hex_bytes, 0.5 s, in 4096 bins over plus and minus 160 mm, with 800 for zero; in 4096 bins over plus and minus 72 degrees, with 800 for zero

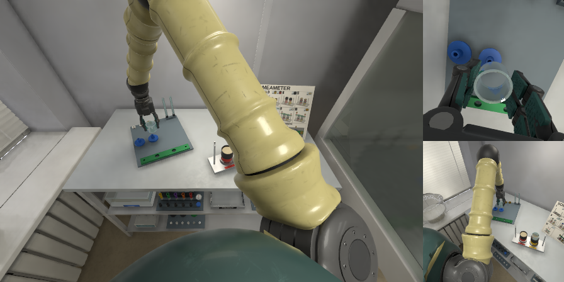R -321 571 686, -1 100 1, 93 1 36, 50. Head -39 45. Camera 705, 0 71 70, 100 0 0

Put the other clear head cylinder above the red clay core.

44BC335BF800800801A3B800800
